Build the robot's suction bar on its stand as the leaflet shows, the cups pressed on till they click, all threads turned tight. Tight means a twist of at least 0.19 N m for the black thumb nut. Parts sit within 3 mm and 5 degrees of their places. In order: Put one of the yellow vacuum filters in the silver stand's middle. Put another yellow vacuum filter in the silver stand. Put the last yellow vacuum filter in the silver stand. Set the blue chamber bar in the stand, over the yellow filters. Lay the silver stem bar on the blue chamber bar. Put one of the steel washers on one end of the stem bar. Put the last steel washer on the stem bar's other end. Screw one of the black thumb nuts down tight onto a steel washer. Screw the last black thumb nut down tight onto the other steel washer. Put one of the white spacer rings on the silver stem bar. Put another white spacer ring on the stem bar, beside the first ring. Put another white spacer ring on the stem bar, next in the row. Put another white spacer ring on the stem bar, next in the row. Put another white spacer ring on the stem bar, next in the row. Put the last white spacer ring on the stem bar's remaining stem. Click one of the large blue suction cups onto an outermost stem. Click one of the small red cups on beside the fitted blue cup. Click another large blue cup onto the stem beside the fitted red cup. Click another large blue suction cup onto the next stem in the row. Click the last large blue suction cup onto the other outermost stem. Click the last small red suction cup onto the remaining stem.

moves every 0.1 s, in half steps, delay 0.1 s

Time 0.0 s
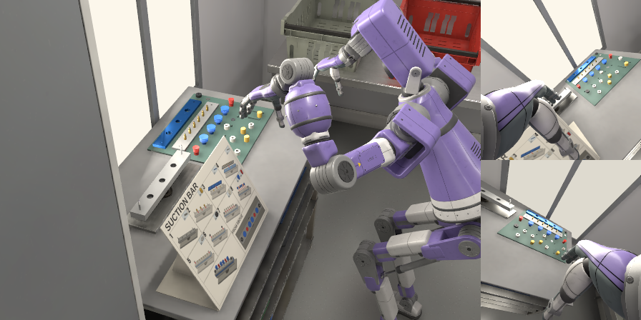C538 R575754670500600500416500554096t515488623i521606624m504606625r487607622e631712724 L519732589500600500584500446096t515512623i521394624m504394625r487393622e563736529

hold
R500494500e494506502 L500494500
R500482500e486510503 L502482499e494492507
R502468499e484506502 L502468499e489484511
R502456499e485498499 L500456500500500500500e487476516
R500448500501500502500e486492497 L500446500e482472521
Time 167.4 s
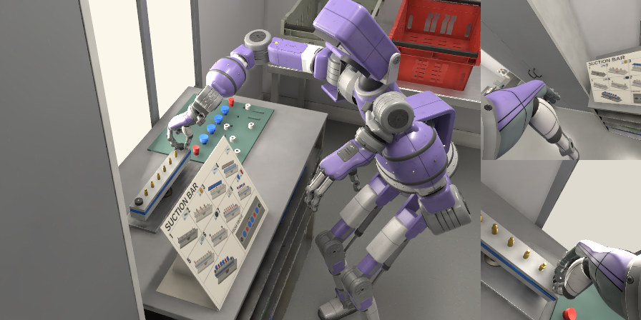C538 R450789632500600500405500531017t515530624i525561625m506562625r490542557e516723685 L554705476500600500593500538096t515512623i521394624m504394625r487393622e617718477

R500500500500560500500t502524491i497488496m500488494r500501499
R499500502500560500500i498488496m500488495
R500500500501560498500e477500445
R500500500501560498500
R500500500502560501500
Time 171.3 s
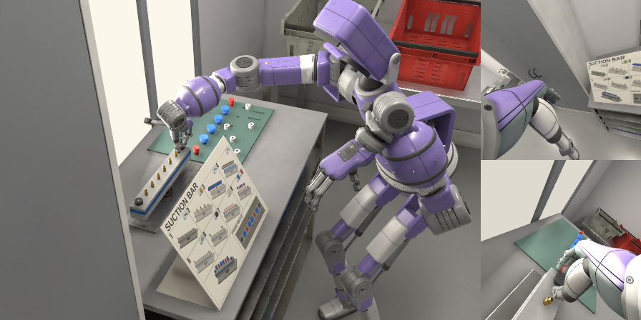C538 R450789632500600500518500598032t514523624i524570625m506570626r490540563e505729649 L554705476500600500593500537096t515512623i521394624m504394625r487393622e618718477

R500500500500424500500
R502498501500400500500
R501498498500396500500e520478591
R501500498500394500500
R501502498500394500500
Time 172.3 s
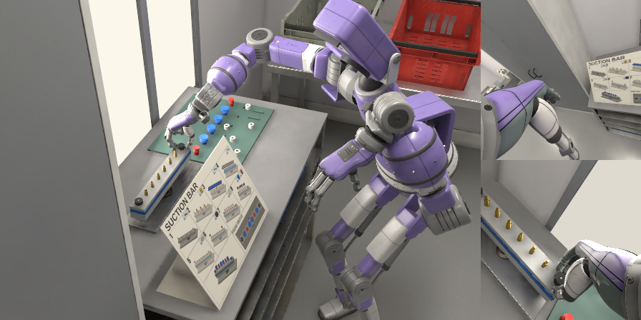C538 R451789632501600501400501499032t515523624i524571625m506570626r490540566e519723689 L554705476500600500593500537096t515512623i521394624m504394625r487393622e617718477

R497500501497420501500e517488521
R499500502498426499500
R497498501498430499500
R498500503498430499500
R497498501499432502500
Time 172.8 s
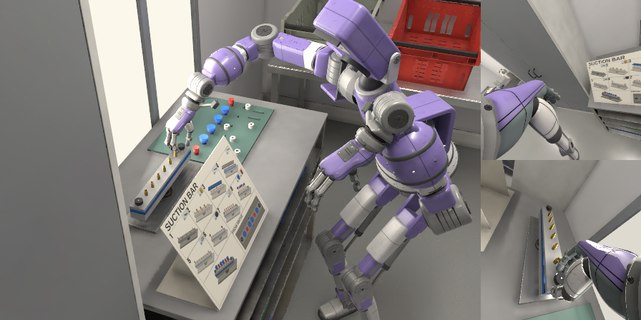C538 R451789632501600501426501432032t515523624i523570625m506570626r490540566e523722694 L554705476500600500593500537096t515512623i521394624m504394625r487393622e618718477

R498498499499448502500
R499500497499474502500
R500500500
Rm500499500
Rt500504500i500495500m500495500
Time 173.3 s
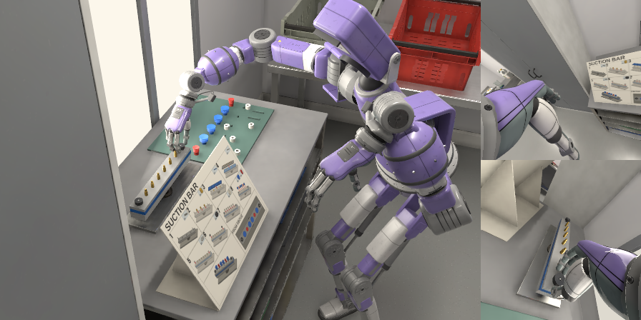C538 R450789632499600500450500413032t515523624i523570625m506570626r490540566e521725692 L554705476500600500593500537096t515512623i521394624m504394625r487393622e618718477

hold
Rt500504500i500495500m500495500
Rt500503500i500495500m500495500
Rt500503500i500495500m500495500
Rt500499500i500495500m500494500
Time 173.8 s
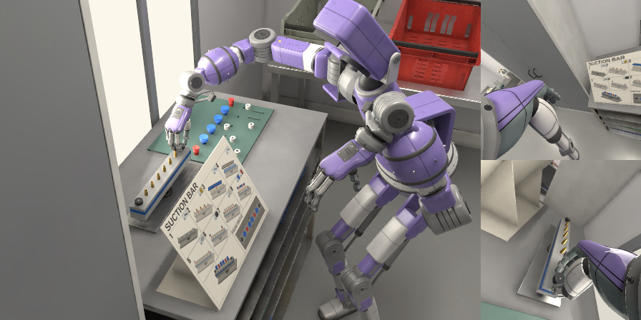C538 R450789632499600500450500414021t515527624i524563625m506563626r490540566e521725692 L554705476500600500593500537096t515512623i521394624m504394625r487393622e618718477

Ri500495500m500500499
Rt500507499i500498499m500496498
Rt501518495i499494497m500492496r500500497
Rt502524492i498491496m500489495
Rt501518494i498493497m500491496r500500497
Rt501517495i499492498m500490496r500500497
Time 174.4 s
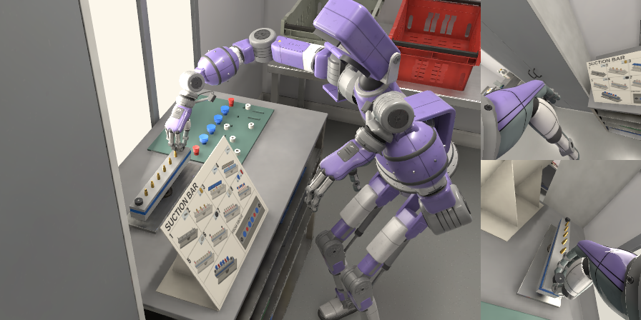C538 R450789632499600500450500414017t516529624i524561625m506562625r490540564e521725692 L554705476500600500593500537096t515512623i521394624m504394625r487393622e618718477

hold
Rm499490496r500500497
hold
R500500500500514500500r500501497
R500500500500538500500
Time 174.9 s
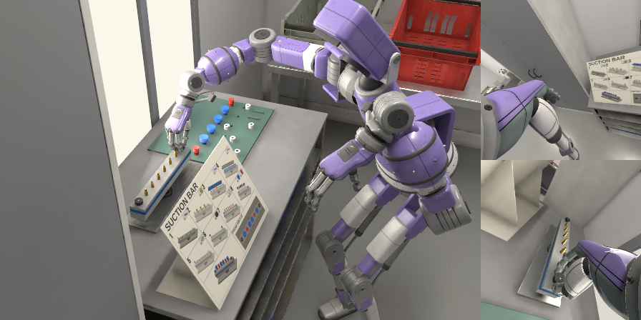C538 R450789632499600500450500414017t516529624i524560625m506562625r490540559e521725692 L554705476500600500593500537096t515512623i521394624m504394625r487393622e618718477

R500500500500554500500
R500500500498558499500r500501498
R497500501498560499500
R497500501500560500500t506518495m500488496r500501499
R500500500500560500500
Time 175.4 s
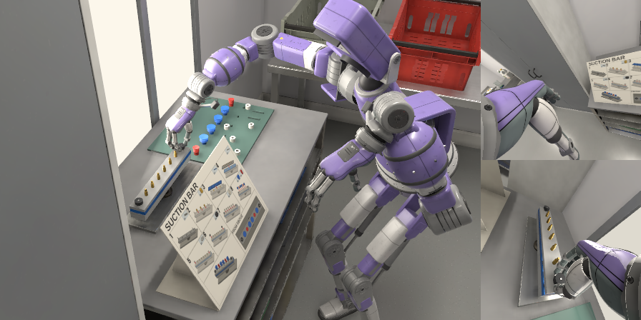C538 R450789632500600500418500443016t512530624i524559625m506563626r490542556e523722695 L554705476500600500593500538096t515512623i521394624m504394625r487393622e618718477

R500500500500560500500t508519494m500488495r500501500
R498500499500560500500t509520494i497492497m499487494
R497500501500560500500t510522492i497491496m499485493
R500500500500560500500t510524491i497490496m499485493
R499500502500560500500
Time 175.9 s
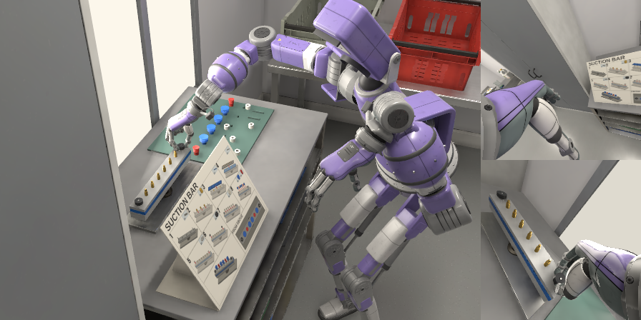C538 R450789632500600500400500494016t511530624i524559625m506562626r490543556e520723691 L554705476500600500593500538096t515512623i521394624m504394625r487393622e618718477

R499500502500550500500t511524491
R499500502500534500500
R499500502501524498500
R502500501501520498500t513525491
R501500503500520500500e490494483
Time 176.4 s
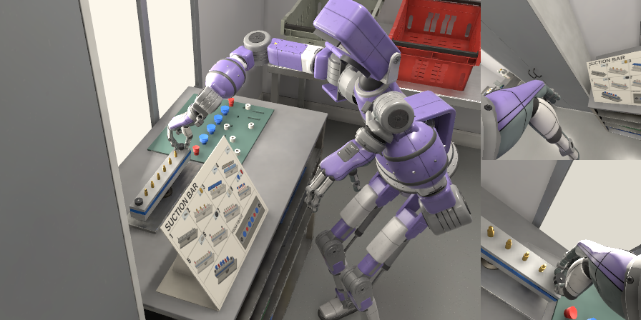C538 R450789632500600500405500532015t511530624i524558625m506563626r490543556e516724685 L554705476500600500593500537096t515512623i521394624m504394625r487393622e618718477

R500500500500496500500
Rt514525491i497490496m499484493
hold
hold
hold
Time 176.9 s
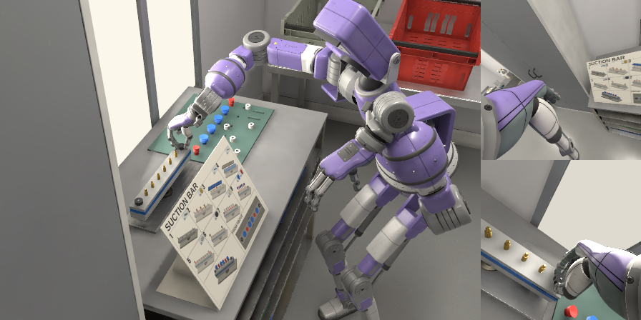C538 R450789632500600500406500533015t513530624i524559625m506563626r490543556e516723684 L554705476500600500593500537096t515512623i521394624m504394625r487393622e618718477

Rt509517495i498493498m500490496
Rt502504499i500498499m500497499
Rt500499500i500501500m500501500
Rt500499500i500502500m500501500
Rt501498500i500502500m500501500
Rt501498500i500502500m500502500
Rt501494500i500508500m500507499r500499502
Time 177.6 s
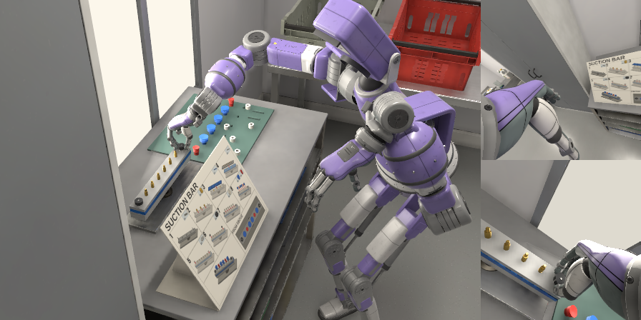C538 R450789632500600500406500534020t512527624i525561625m506565626r490543556e516723684 L554705476500600500593500537096t515512623i521394624m504394625r487393622e618718477

Rt502493500i500512500m500508499r500498506
R500500500t502496500i499510500r500497507
Ri499504500m500502500r500498506
Rr500499504
hold
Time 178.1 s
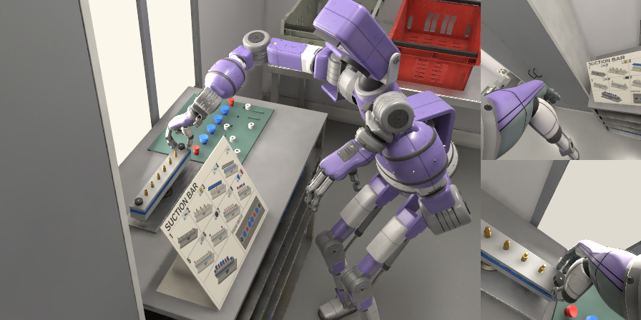C538 R450789632500600500406500534037t514521624i524573625m506573625r490540563e516723684 L554705476500600500593500537096t515512623i521394624m504394625r487393622e618718477

Rr500500502
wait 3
R500494500
R502476501500504500500
R506460509500510500500
R521454533500520500500
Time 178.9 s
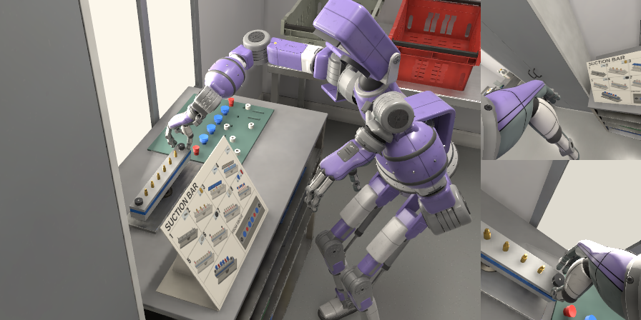C538 R450787632500600500406500535036t515521624i524572625m506573625r490540566e516722684 L554705476500600500593500537096t515512623i521394624m504394625r487393622e618718477

R535458558500530500500t500502500i500498500m500498500
R548478576500536500500t501505500i500499500m500497499r500500499
R554498585501538498500t500499500i500501500m500499500r500501500
R556508589501538498500t500502500i500499500m500498500
R556508589501538498500t501509498i499495499m500495499r500500498
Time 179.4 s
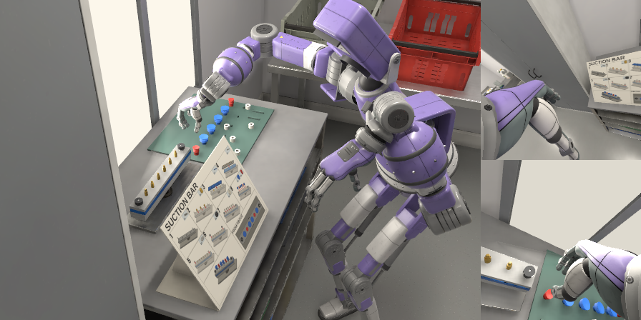C538 R460779647499600500419500558032t515524624i524572625m506570625r490540566e523721695 L554705476500600500593500537096t515512623i521394624m504394625r487393622e618718477

R554508588501538498500t500500501i500498500m501500500r500499500
R556508589501538498500t500497501
R555508586500536500500m500503501r500500501
R555508586500536500500t500498500
R555508586499536497500
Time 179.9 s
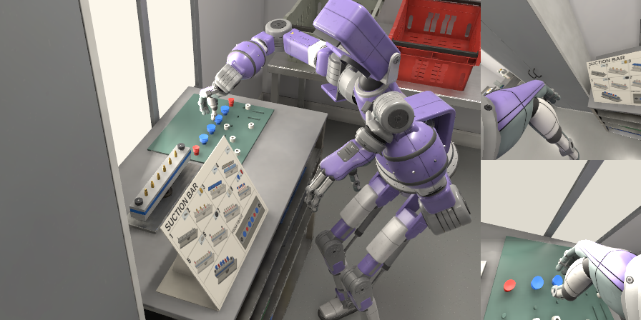C538 R475781671499600500444500583031t515524625i524570625m507570625r490540566e537722708 L554705476500600500593500537096t515512623i521394624m504394625r487393622e618718477

R554508588499538497500
R554508588501538498500
R556508589501538498500
R555508586500536500500
R554508588500538500500e562504523 Le499500502
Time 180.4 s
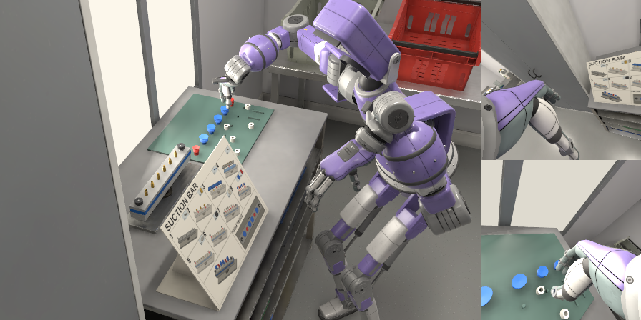C538 R489783694500600500475500597032t515523624i524570625m506571625r490540566e553722717 L554705476500600500593500537096t515512623i521394624m504394625r487393622e618718477

R554506585501536498500e559506521
R554510585501536498500e556506517
R554518585500536500500
R548532576500534500500
R537554559503522499500
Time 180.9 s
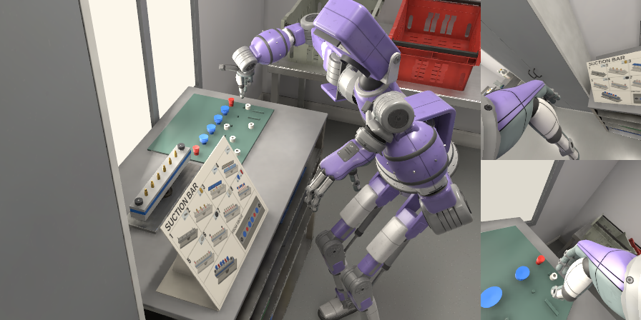C538 R504786717500600499509501600032t515523624i524570625m506571625r490540566e569723722 L554705476500600500593500538096t515512623i521394624m504394625r487393622e618717477

R523564537503510499500
R510554517
R502534504
R500518500
R501510498
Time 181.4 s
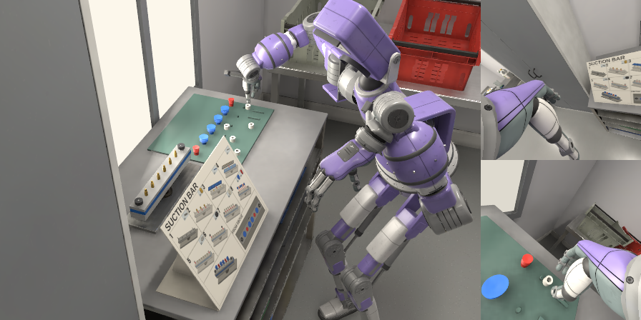C538 R510799726500600500520500598032t515523624i524570625m506571625r490540566e571722722 L554705476500600500593500538096t515512623i521394624m504394625r487393622e618717477

hold
R500502500
hold
hold
hold
R495510504
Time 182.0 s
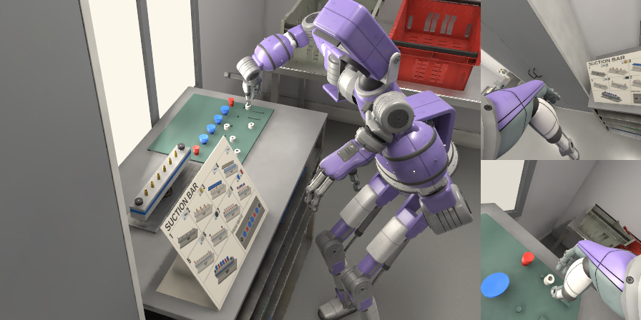C538 R510801726500600500519500598032t515523624i524570625m506571625r490540566e570722722 L554705476500600500593500537096t515512623i521394624m504394625r487393622e618717477

R492522509
R490528510
R493530507500498500500t500503500i500498500m500497500
R498526503t500506500i500496500m500495500
R502522501m500495500
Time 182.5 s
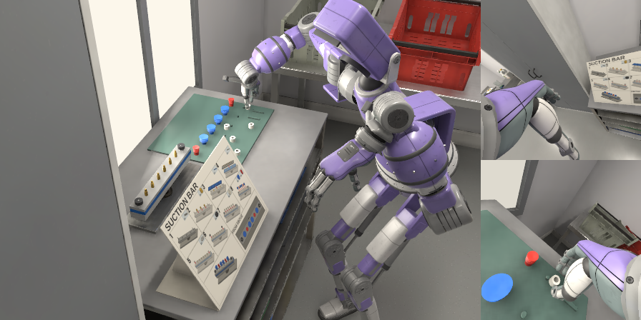C538 R508806728500600500519500598031t515524624i524569625m506570625r490540566e567723721 L554705476500600500593500537096t515512623i521394624m504394625r487393622e618717477

R500512500t500505500i500496500m500495500
Rt500504500i500496500m500495500
R500500500t500504500i500496500m500495500
Rt500504500i500496500m500494500
Rt499500500i500496501m500499500
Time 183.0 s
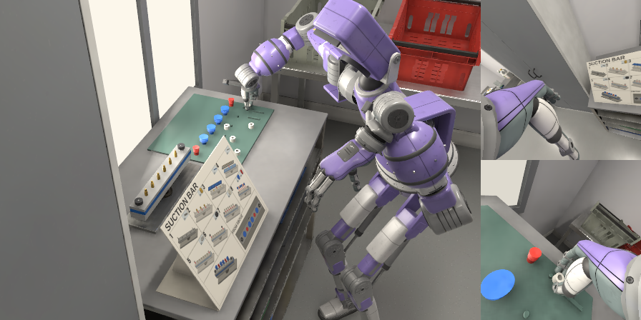C538 R508809728500600500519500598016t515531625i524563625m506562626r490540566e565723721 L554705476500600500593500537096t515512623i521394624m504394625r487393622e618717477

Rt500502499i500501500m500498499
Rt500507498i499499499m500497498
Rt501512497i499497499m500495498r500500497
R500498500t501513496i499495498m500494497e505504503
R500480500r500500497e514504505
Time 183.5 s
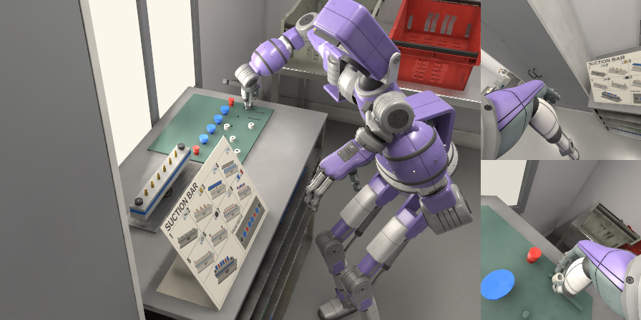C538 R508809728500600500519500598014t515532624i523562625m506561626r490540565e565723721 L554705476500600500593500537096t515512623i521394624m504394625r487393622e618717477

R500458500i499494498m500493497r500500497e525502505
R498430496500492500500
R493414488500482500500r500500497
R482412466500476500500
R469420443500472500500t500511497m499494498r500501497
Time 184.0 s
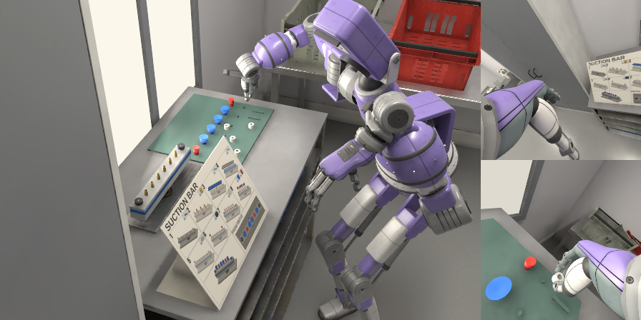C538 R507796727500600500513500599013t516533624i523562625m507560625r490540560e572723722 L554705476500600500593500537096t515512623i521394624m504394625r487393622e618718477

R459448421500472500500
R452470407498472499500
R448486402498472499500r500501498
R448492399500470500500
R448494399500470500500
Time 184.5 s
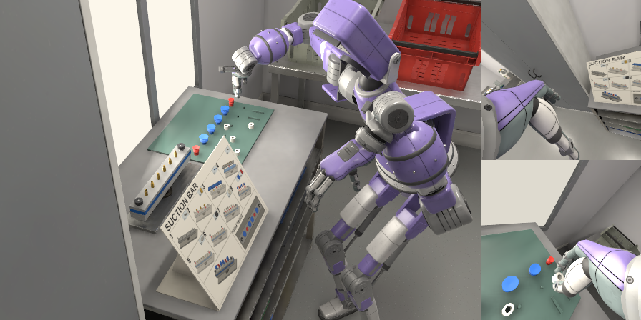C538 R496782706500600500487500599013t516533624i523562625m506560625r490541557e563722720 L554705476500600500593500538096t515512623i521394624m504394625r487393622e618718477

R448494399500470500500
R448494399500472500500
R448494402500472500500
R448494402498472499500e427496458
R450494403497470501500e432492451
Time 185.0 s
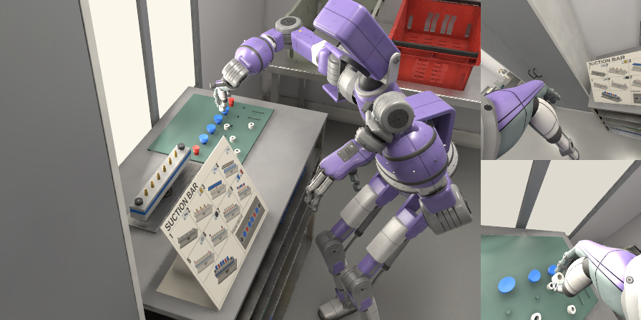C538 R483781679500600501461499592013t516533624i523562625m506560625r490542556e542722711 L554705476500600500593500538096t515512623i521394624m504394625r487393622e618718477

R448492402499470502500
R448494402500472500500
R448494399500472500500
R450494403499472502500
R449492400499470502500
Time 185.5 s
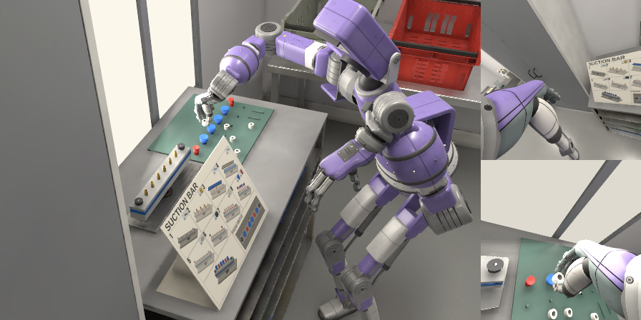C538 R469779653501600500438500578013t516533624i523562625m506560625r490542556e524721696 L554705476500600500593500538096t515512623i521394624m504394625r487393622e618717477

R450492403499470502500e454492432
R450494403499472502500e458490430
R450494403499472502500e461494425
R448494402500470500500e467498427
R448492402499472502500t499511497r500501500e471498422
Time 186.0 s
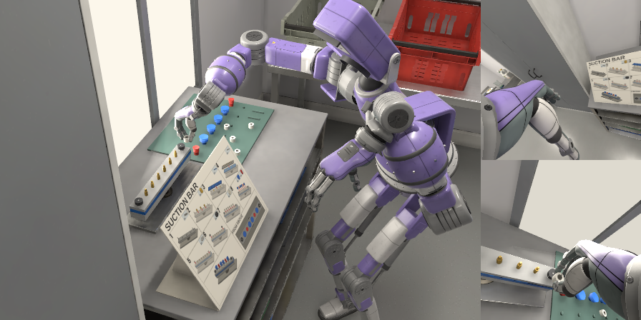C538 R455777626501600500419500559013t516533624i523562625m506560625r490542556e512720677 L554705476500600500593500537096t515512623i521394624m504394625r487393622e618717477

R448494402499472502500e475500420
R448492402499470502500e478498415
R449494405499470502500
R449494405499472502500
R452502407499476502500
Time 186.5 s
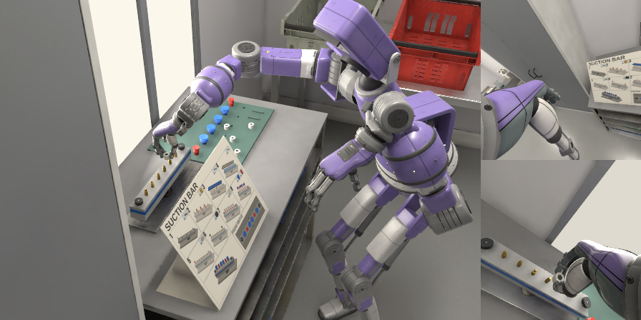C538 R441775600501600500406501535013t515533624i523562625m506560625r490543556e506720655 L554705476500600500593500538096t515512623i521394624m504394625r487393622e618717477

R458508420499480502500
R472516449499488502500
R487522479
R495520497
R497512501
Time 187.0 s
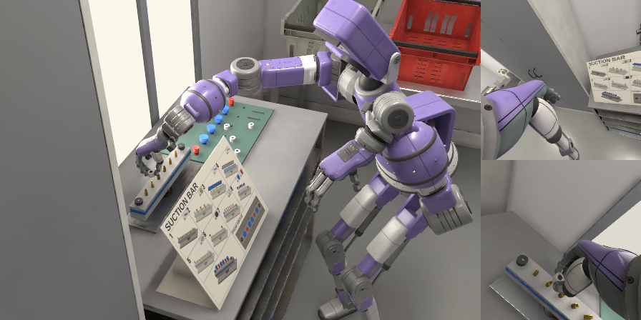C538 R433778583501600500402501521013t515533624i523562625m506560625r490543556e506723635 L554705476500600500593500538096t515512623i521394624m504394625r487393622e618717477

R498506499
R498502499501500503500
hold
R502500501500500500500
hold
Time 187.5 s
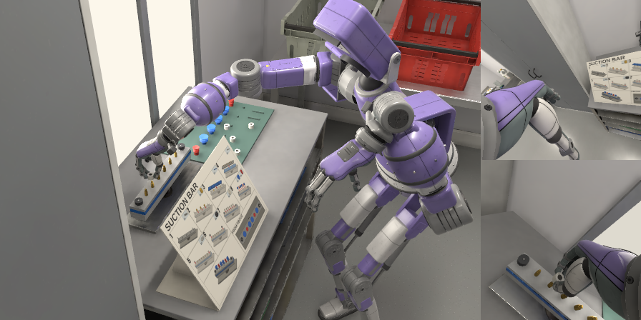C538 R432780582499600500402499521013t515533624i523562625m506560625r490543556e506724635 L554705476500600500593500537096t515512623i521394624m504394625r487393622e618717477

R500500500
hold
hold
R499508502
R499514502
R500518500
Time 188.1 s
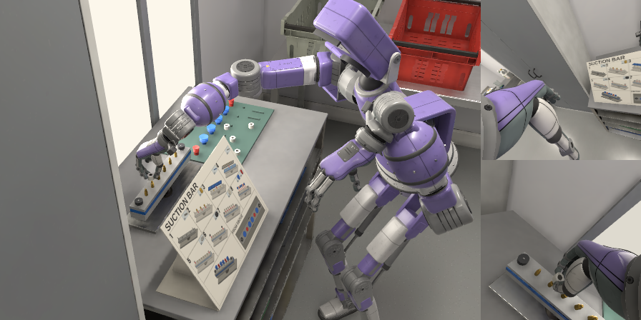C538 R432781583500600500402500521013t515533624i523562625m506560625r490543556e506725635 L554705476500600500593500537096t515512623i521394624m504394625r487393622e618717477

R500520500
R502522501
R502522501
R500522500
R498520499
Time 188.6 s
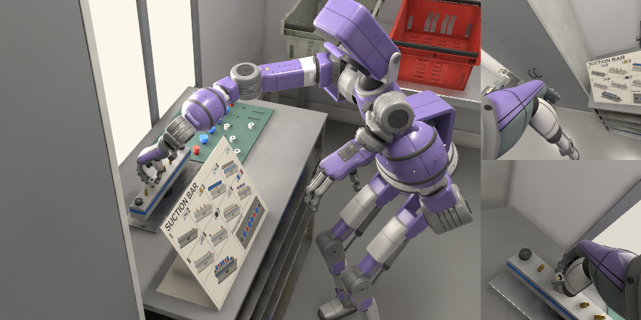C538 R432787583500600500402500521013t515533624i523562625m506560625r490543556e506727635 L554705476500600500593500537096t515512623i521394624m504394625r487393622e618717477

R500512500
hold
hold
hold
R500502500t500505499i500497499m500498499
Rt501500500i500499500m500499500
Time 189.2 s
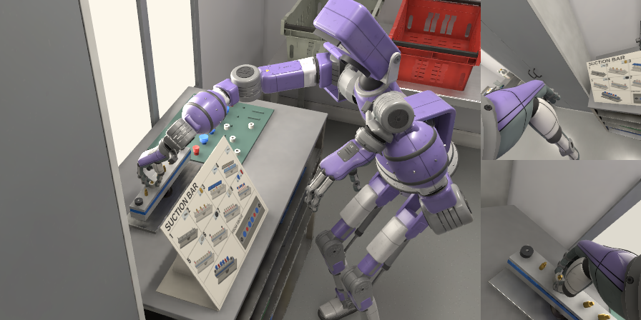C538 R432789583500600500402500521013t515533624i523562625m506560625r490543556e506729634 L554705476500600500593500537096t515512623i521394624m504394625r487393622e618717477

R500502500t500499500i500501500m500501500
Rt500499500i500502500m500502500
Rt500499500i500503500m500503500
R500498500t500498500i500503500m500503500
R500482500t500493500i500507500m500508500r500499504e498482503
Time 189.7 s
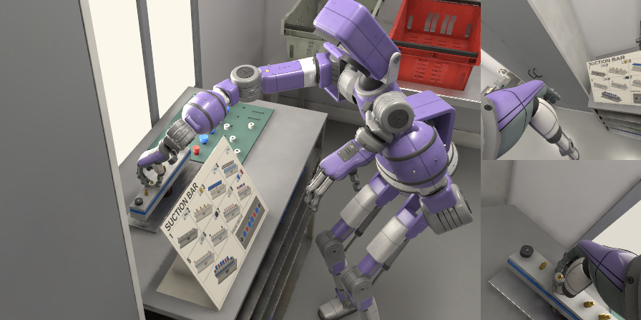C538 R432789583500600500402500521018t515530625i524564625m506563626r490543556e506729634 L554705476500600500593500537096t515512623i521394624m504394625r487393622e618717477

R501462506i500505500r500497506
R512450528r500497507
R523452555500502500500i500501500r500499505
R534470579r500500504
R541490593499502497500
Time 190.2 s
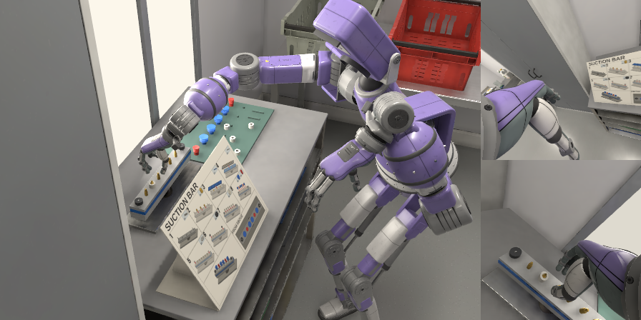C538 R436779590499600500402499522031t515524625i524570625m506570626r490540564e505723643 L554705476500600500593500537096t515512623i521394624m504394625r487393622e618718477

R543504597499502497500
R544506602r500500501e525492609
R545508598501502498500
R543508600
R543508600501502498500
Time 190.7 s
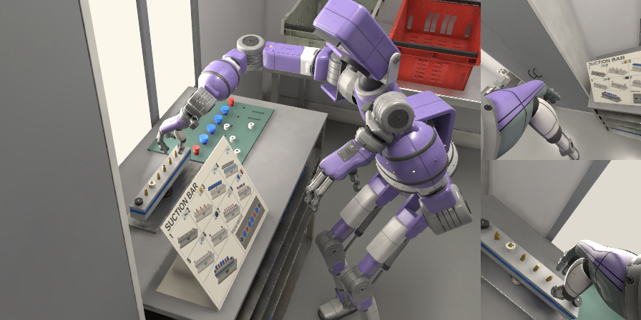C538 R447780616499600500403499523031t515524625i524570625m506570626r490540566e510721672 L554705476500600500593500537096t515512623i521394624m504394625r487393622e618718477

R543506600
R543506600499502497500
R543506597
R545506598500504500500
R545506598
